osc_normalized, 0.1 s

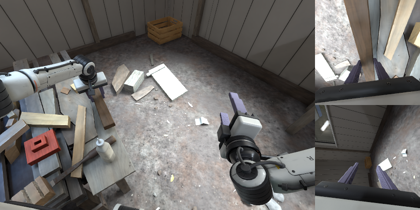R 503 -161 669, 96 -6 -26, -25 7 -96, 70. L 635 419 471, 23 20 -95, -63 78 0, 46. Base. Head 10 49. Camera 147 14 1048, 64 11 -76, 17 -99 0

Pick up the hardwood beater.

[0.035, 0.047, -0.024, -0.069, -0.061, 0.074, -0.10, -0.016, -0.083, 0.100, -0.016, 0.001, 0.038, 0.43, 0.000, 0.000, 0.000, 0.000, 0.000]
